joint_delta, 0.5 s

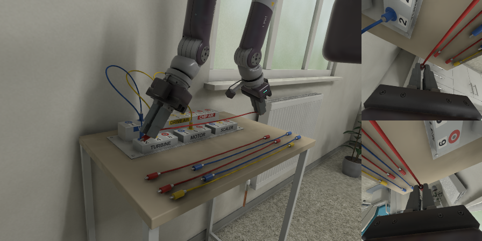R joints -15 60 20 92 115 -38 2, 428 -221 100, 1 -58 -82, 97 -20 16, 11. L joints -10 56 24 90 115 -36 0, 430 247 101, -1 55 -84, -96 -25 -15, 11. Torso joints 896. Base. Camera 10 507 284, 73 -62 -30, -63 -78 6

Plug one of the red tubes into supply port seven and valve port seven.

R546340535604483606624489 L551351510604563608573489 B500500500
